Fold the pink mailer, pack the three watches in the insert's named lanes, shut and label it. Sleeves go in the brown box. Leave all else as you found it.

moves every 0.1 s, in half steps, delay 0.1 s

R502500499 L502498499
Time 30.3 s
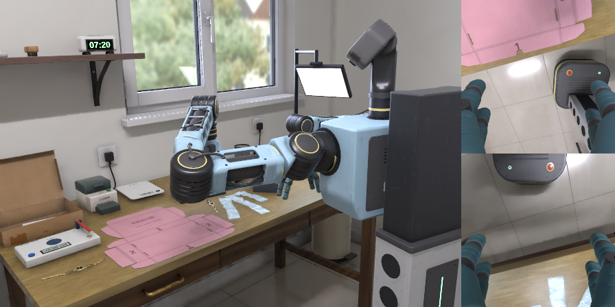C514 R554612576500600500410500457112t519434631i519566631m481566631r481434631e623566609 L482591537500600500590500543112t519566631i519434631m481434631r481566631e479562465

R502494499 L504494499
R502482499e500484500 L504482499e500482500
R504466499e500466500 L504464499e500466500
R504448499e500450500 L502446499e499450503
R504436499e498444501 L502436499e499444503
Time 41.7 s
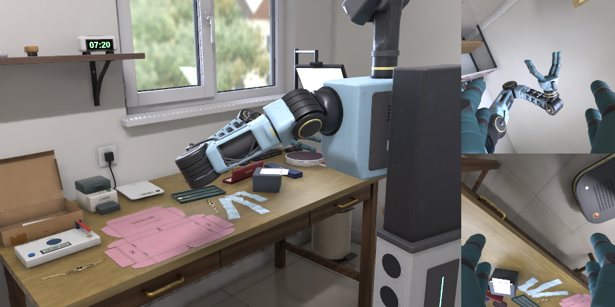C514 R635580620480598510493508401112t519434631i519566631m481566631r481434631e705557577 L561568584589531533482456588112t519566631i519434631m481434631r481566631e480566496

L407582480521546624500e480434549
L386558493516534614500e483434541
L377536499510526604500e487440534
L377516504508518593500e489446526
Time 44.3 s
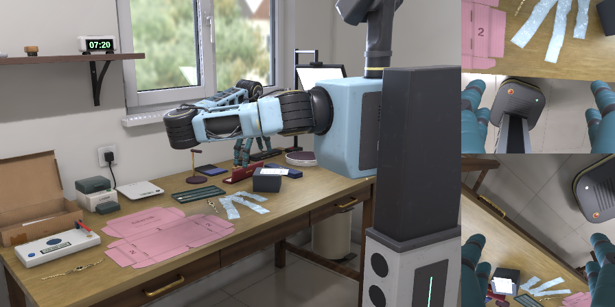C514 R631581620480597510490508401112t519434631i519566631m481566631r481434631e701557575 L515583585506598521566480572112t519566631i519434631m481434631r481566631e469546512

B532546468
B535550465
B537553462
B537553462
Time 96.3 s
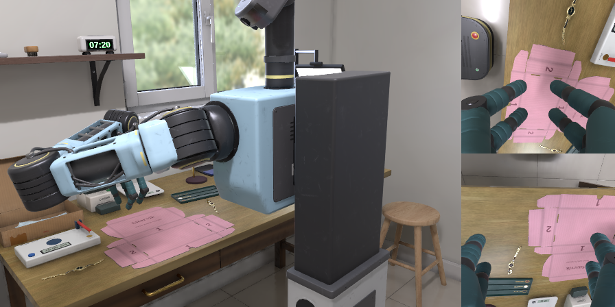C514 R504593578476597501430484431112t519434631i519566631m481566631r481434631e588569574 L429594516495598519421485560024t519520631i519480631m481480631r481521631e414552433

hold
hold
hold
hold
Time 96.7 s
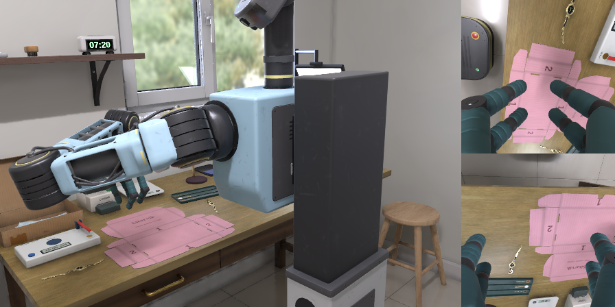C514 R504593579476597501430483431112t519434631i519566631m481566631r481434631e588569574 L430594517495598518421485560024t519520631i519480631m481480631r481521631e414552433

hold
E494501
E474504
E443508
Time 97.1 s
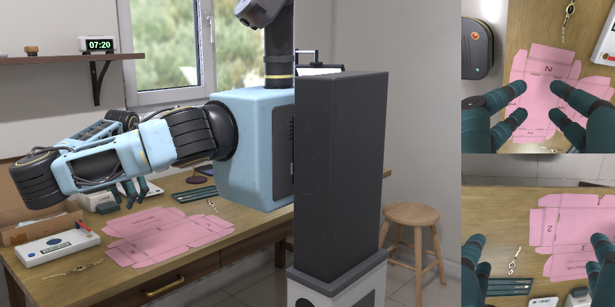C514 R504593579476597501430483431112t519434631i519566631m481566631r481434631e588569574 L429594517495598518421485560024t519520631i519480631m481480631r481521631e414552433

E409514
E381518
E364521
E362521
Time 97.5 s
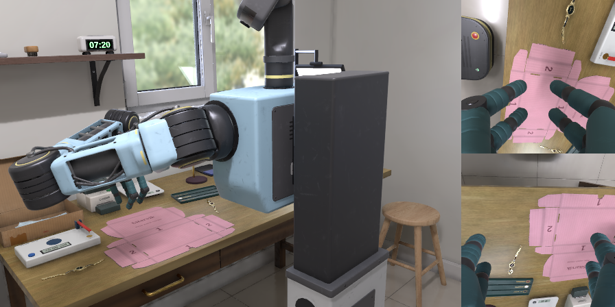C514 R504593579476597501430483431112t519434631i519566631m481566631r481434631e588569574 L430594517495598518421485560024t519520631i519480631m481480631r481521631e414552433

E373519
E397516
E431511
hold
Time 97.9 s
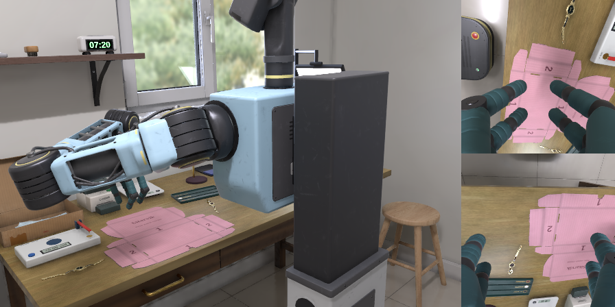C514 R504593579476597501430483431112t519434631i519566631m481566631r481434631e588569574 L430594517495598518421485560024t519520631i519480631m481480631r481521631e414552433

hold
hold
hold
hold
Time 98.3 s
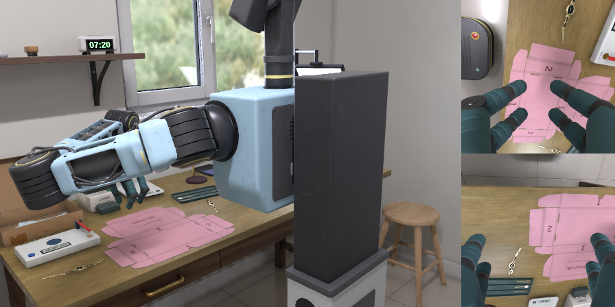C514 R504593579476597501430483431112t519434631i519566631m481566631r481434631e588569574 L430594517495598518421485560024t519520631i519480631m481480631r481521631e414552433

hold
R501498499499500501500t500501500i500499500m500499500r500501500 L503502503t500502500i500498500m500498500r500502500
R501498499489500503500t500512500i500488500m500488500r500512500 L517514523497504500500t500514500i500486500m500486500r500514500
R503500500478502507500 L532528548493508499500t500525500i500475500m500475500r500525500
R503500503469502507500t500511500i500489500m500489500r500511500 L548544577490510499500t500534500i500465500m500465500r500535500
R502500504465502509500t500511499i500490499m500490499r500510499 L561554597490512499500t500531500i500468500m500468500r500532500
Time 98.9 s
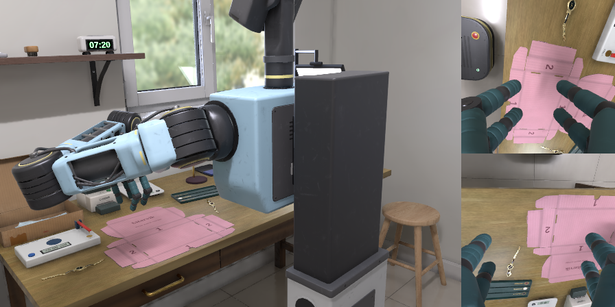C514 R504593579474597496430479432098t519443632i519558632m481558632r481442632e589569573 L431596520496598517422486561047t519532631i519469631m481469631r481531631e414554438

R502500504464502510500t500511500i500489500m500489500r500511500 L567560608490512499500i500475499m500475499r500525499
R501500501466502510500t500511500i500489500m500489500r500511500 L568564609490512499500t500512499
R503498500476502508500t500512500i500488500m500488500r500512500 L569566608490512499500
Rt500511500i500489500m500489500r500511500 L568570603490512499500
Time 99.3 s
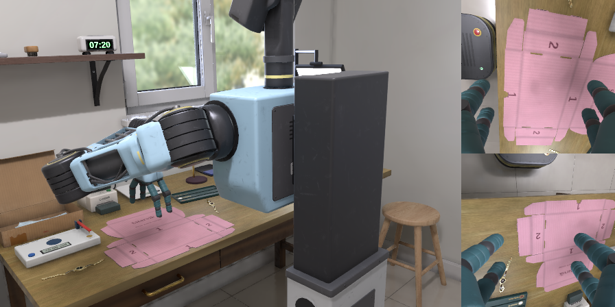C514 R504593579470593478431463438074t519456631i519546631m481546631r481454631e589570572 L441605536498599510426491567110t519564631i519437631m481437631r481564631e419559458

Rt500505500i500490500m500490500r500510500 L560576591493512499500
Rt500504500i500495500m500495500r500505500 L547582573493512499500
Rt500501500i500499500m500499500r500501500 L530578547493512499500
Rt500508499i500491499m500491499r500509499 L517566526493512499500
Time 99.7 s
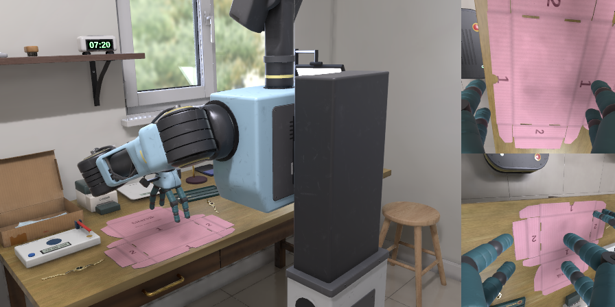C514 R504593579468591473431458441053t519466631i519535631m481535631r481465631e590571572 L452619553499600503432497573112t519566631i519434631m481434631r481566631e432563478

Rt500501500i500499500m500499500r500501500 L507544510
Rt500506499i500491498m500491498r500509498 L503524503497506500500
Rt500497500i500502500m500502500r500498500
hold
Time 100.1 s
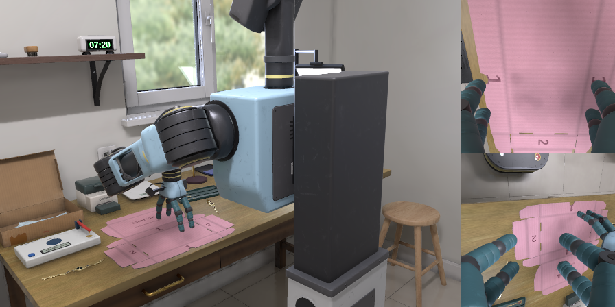C514 R504593579468591473431458441045t519469631i519531631m481531631r481469631e590571572 L453626555500600500435500576112t519566631i519434631m481434631r481566631e436564481

hold
R500500497
hold
L498498496
R498500496 L497498494
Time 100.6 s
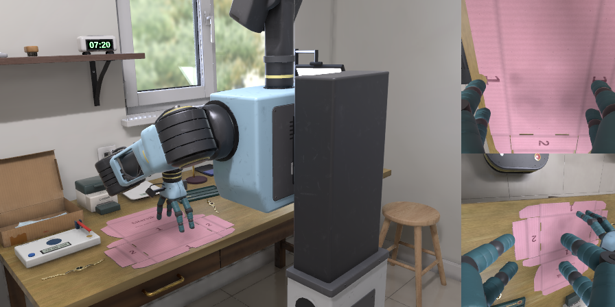C514 R504593579468591473431458441049t519467631i519533631m481533631r481467631e590571572 L453627556500600500435500576112t519566631i519434631m481434631r481566631e436564481

hold
hold
hold
hold
L500518497
